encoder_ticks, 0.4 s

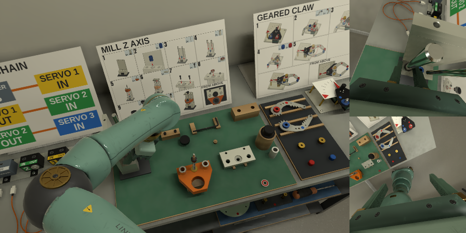R joints 140 42 -103 101 -99 124 -164, 423 -198 426, 0 0 -100, 0 -100 0, 110. L joints 96 59 -112 95 103 -116 1, 454 484 107, -12 58 -81, 98 21 0, 28. Torso joints 327. Base. Camera 137 304 737, 58 5 -82, -2 -100 -7
3637,2521,877,3201,918,3456,181,110,3141,2723,770,3127,3215,726,2060,28,327,0,0,2048

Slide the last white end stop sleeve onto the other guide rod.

3637,2521,877,3201,918,3456,181,110,3162,2718,769,3139,3245,697,2080,28,327,0,0,2048
